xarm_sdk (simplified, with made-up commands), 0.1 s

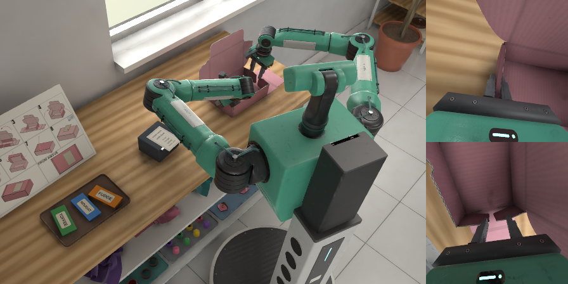R 673 -204 75, 14 4 -99, 93 33 14, 42. L 600 15 33, 59 19 -79, 32 -95 1, 9. Base. Camera -606 701 1293, 59 -33 -74, -43 -90 5
right.set_servo_cartesian([672.7, -204.2, 75.0, 171.7, 0.6, 109.1])
right.set_gripper_position(321)
left.set_servo_cartesian([600.4, 14.8, 32.7, 179.6, -38.2, 18.7])
left.set_gripper_position(68)
base.move(0.0, 0.0, 0.0)

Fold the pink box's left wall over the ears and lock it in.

right.set_servo_cartesian([672.0, -204.4, 69.3, 172.1, 0.6, 109.1])
right.set_gripper_position(323)
left.set_servo_cartesian([601.2, 15.1, 22.0, 179.6, -38.1, 19.2])
left.set_gripper_position(53)
base.move(0.0, 0.1, 0.0)
